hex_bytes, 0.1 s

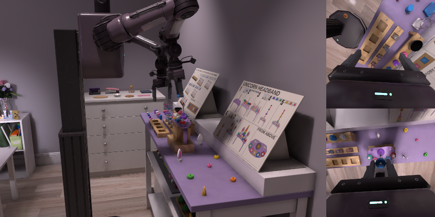R 80 239 1327, 17 98 3, 21 0 -98, 32. L -7 331 1675, 0 100 0, 75 0 66, 110. Base. Camera 514, 0 23 97, 100 1 0

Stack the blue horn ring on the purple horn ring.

82780183E800800800FFF800800800800800800000800800800
